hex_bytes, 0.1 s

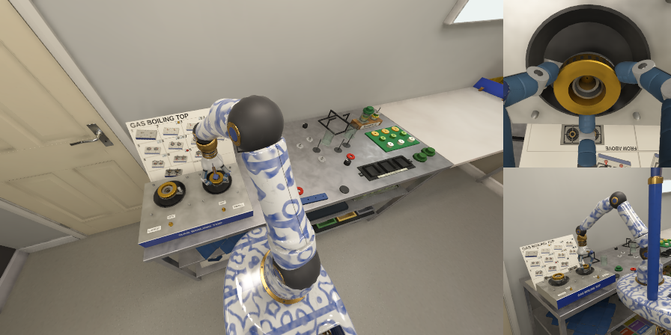R -159 612 450, 0 100 -1, -98 0 20, 57, tips 0 -37 146, 32 18 146, -31 18 146. Base. Camera 1595, 0 77 64, 100 0 0

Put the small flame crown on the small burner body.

8008008008008008009468007E280781C8118077E081B807800800800
